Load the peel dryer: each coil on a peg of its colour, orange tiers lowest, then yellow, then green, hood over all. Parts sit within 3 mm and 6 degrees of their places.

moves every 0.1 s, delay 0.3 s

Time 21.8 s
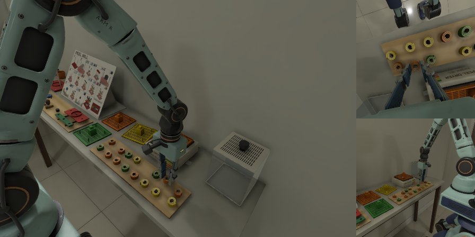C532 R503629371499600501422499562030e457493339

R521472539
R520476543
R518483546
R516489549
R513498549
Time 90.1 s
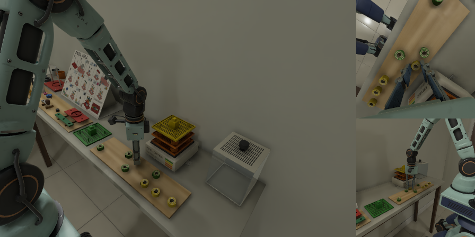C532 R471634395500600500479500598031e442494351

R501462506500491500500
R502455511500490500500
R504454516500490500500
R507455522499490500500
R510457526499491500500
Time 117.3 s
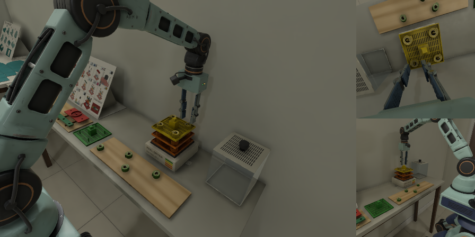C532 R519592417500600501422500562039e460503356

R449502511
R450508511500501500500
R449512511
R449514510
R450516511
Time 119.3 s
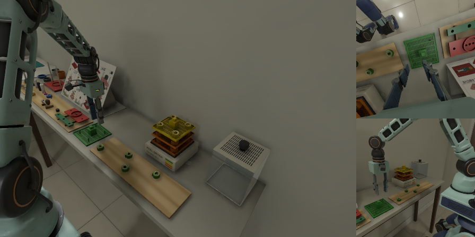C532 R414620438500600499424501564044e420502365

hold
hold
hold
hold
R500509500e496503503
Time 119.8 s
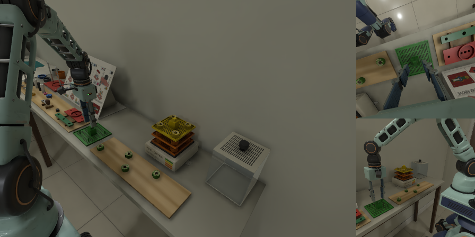C532 R409623439500600499424500565044e418504367

R500518500
R500524500
R500522500
R500516500501500500500
R500509500
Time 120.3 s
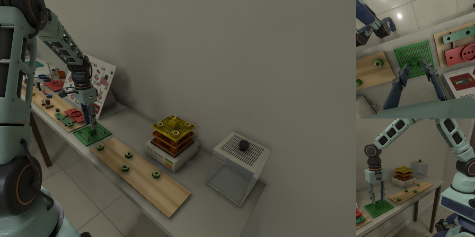C532 R409629439500600499424500565044e417506370

hold
R500501500
R500500500500500500479
hold
hold
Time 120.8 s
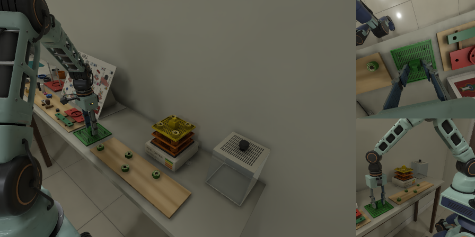C532 R409634439499600500424500565045e417508372

hold
hold
hold
R500500500500500500492
hold
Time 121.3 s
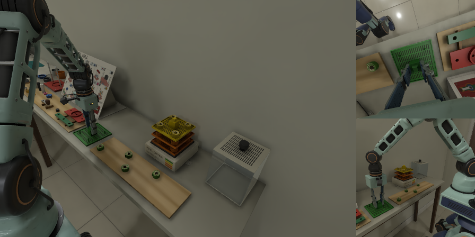C532 R409634439500600500424500565029e417508372

hold
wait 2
R500492500
R503483499
R512472497
R523466495500499500500
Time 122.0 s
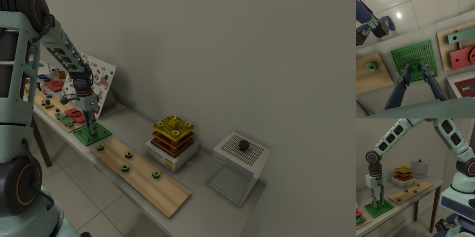C532 R409634439500600500424500565029e417508372

R531461493
R535461491
R537463490
R539465490
R541466490
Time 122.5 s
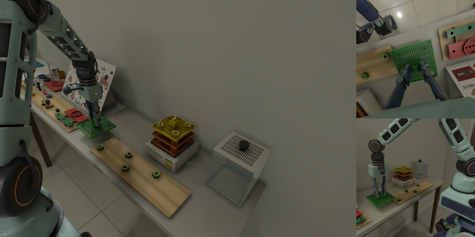C532 R420617436499600501423499564029e423499361

R542468490500499499500
R543471490
R543473489
R545475488
R546477488500499500500
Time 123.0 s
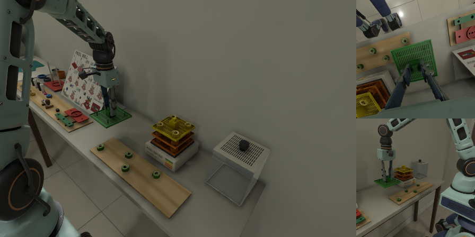C532 R439600431500600501423499564029e429493352

R548479488
R548482488
R550484488
R549488487
R551492486
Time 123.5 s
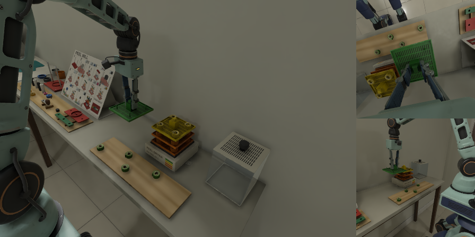C532 R467586425500600501422499563029e437490346

R552496487
R548502488500499500500
R545505489500499499500
R532507491
R521507494
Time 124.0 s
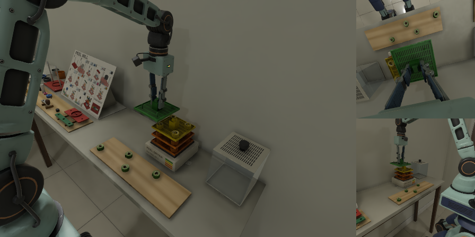C532 R491581418500600501422499563029e445492347

R509504498
hold
hold
hold
R500500500
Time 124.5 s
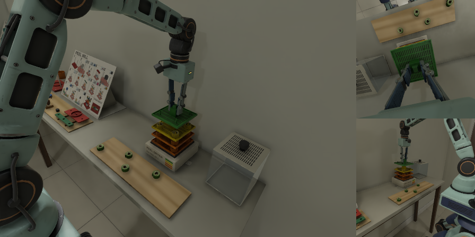C532 R507584415500600501422499562029e451495349

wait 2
R500504499
R500508499499500501500
R500511499
R500511500500500500500
R500508500
R500506500
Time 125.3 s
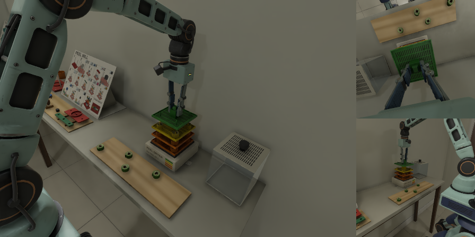C532 R507587414500600500422500562029e452496350

hold
hold
R500501500500500500510
hold
hold
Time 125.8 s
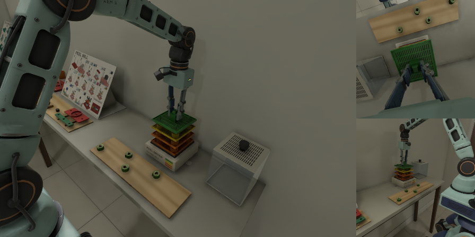C532 R507590414500600500422500562029e452496350

hold
R500498500
R500492500
R499484500
R496478496
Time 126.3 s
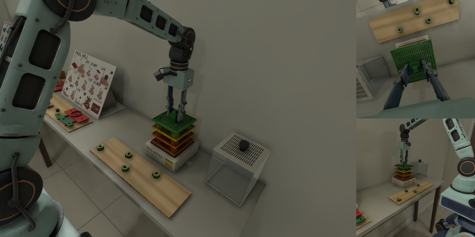C532 R507591414500600500422500562039e452496350

R492476490
R485483481
R480495473
R480511468
R482524465
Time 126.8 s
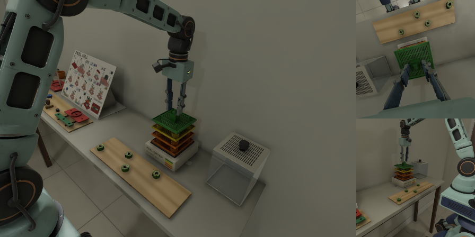C532 R505582412500600500422500562039e450493347

R485534467
R489539470
R492543473
R494544475
R496545478
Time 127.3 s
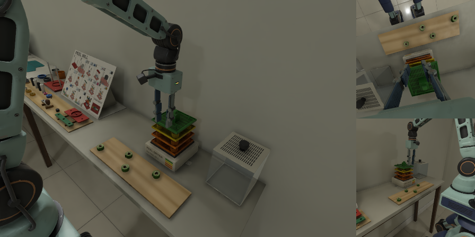C532 R495589396500600501422500562039e442487334

R497547479
R499544482
R500540485
R500530491
R500519495
